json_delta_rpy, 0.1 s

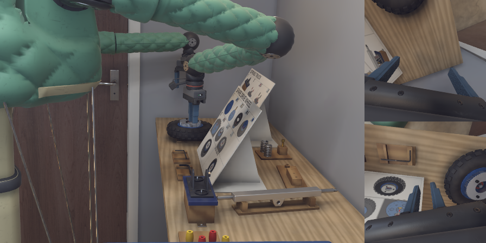R 677 151 129, 1 0 -100, 20 98 0, 24. L 886 488 182, 0 0 -100, -41 91 0, 110. Base. Camera -413 -1347 591, 55 80 -25, 83 -56 3

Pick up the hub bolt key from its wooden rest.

{"right": {"position": {"x": -12.1, "y": -12.8, "z": -1.2}, "rotation": {"roll": 0.1, "pitch": -0.2, "yaw": 7.9}}}
